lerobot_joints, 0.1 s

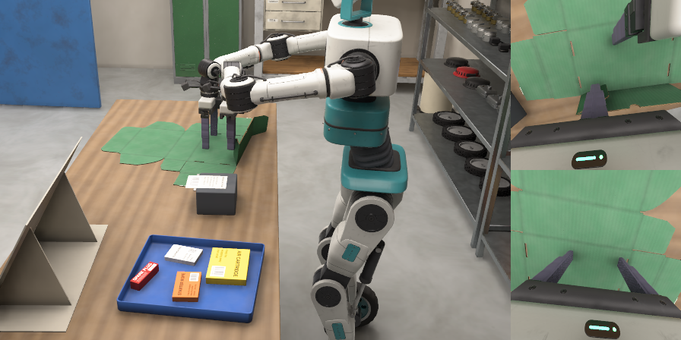R joints 73 20 -83 70 -106 85 -130, 544 -112 15, 1 0 -100, 0 -100 0, 110. L joints 80 14 -92 89 -100 86 -104, 440 10 51, 0 1 -100, -1 -100 -1, 0. Torso joints 385. Base. Camera 58 1769 868, 15 -88 -45, -98 -18 2
{"right_j1.pos": 72.6, "right_j2.pos": 19.9, "right_j3.pos": -83.1, "right_j4.pos": 70.0, "right_j5.pos": -106.1, "right_j6.pos": 84.9, "right_j7.pos": -130.2, "right_grip.pos": 86, "left_j1.pos": 80.2, "left_j2.pos": 13.5, "left_j3.pos": -92.2, "left_j4.pos": 89.4, "left_j5.pos": -99.7, "left_j6.pos": 85.8, "left_j7.pos": -104.2, "left_grip.pos": 0, "t1.pos": 385.1, "forward.pos": 0.0, "left.pos": 0.0, "turn_left.pos": 0.0}

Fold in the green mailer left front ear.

{"right_j1.pos": 71.5, "right_j2.pos": 19.7, "right_j3.pos": -83.7, "right_j4.pos": 69.4, "right_j5.pos": -106.3, "right_j6.pos": 84.1, "right_j7.pos": -130.6, "right_grip.pos": 86, "left_j1.pos": 80.0, "left_j2.pos": 13.5, "left_j3.pos": -92.2, "left_j4.pos": 89.3, "left_j5.pos": -99.8, "left_j6.pos": 85.6, "left_j7.pos": -104.2, "left_grip.pos": 0, "t1.pos": 384.3, "forward.pos": -0.1, "left.pos": 0.0, "turn_left.pos": 0.0}
